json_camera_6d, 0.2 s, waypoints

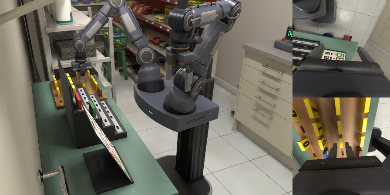R -377 -100 1610, 0 89 45, 92 -18 35, 26. L 116 -57 991, 0 89 45, 49 39 -78, 110. Base. Camera 724, 0 -89 -45
{"right": {"position": [-0.377, -0.100, 1.610], "rotation": [-0.396, -0.413, 0.820, 0.918, -0.177, 0.354], "gripper": 0.026}, "left": {"position": [0.116, -0.057, 0.991], "rotation": [0.873, -0.219, 0.437, 0.488, 0.392, -0.779], "gripper": 0.110}, "base": [0.000, 0.000, 0.000]}

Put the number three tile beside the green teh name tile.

{"right": {"position": [-0.378, -0.085, 1.618], "rotation": [-0.399, -0.411, 0.820, 0.917, -0.180, 0.356], "gripper": 0.026}, "left": {"position": [0.116, -0.056, 0.991], "rotation": [0.873, -0.218, 0.437, 0.488, 0.393, -0.779], "gripper": 0.110}, "base": [0.000, 0.000, 0.000]}
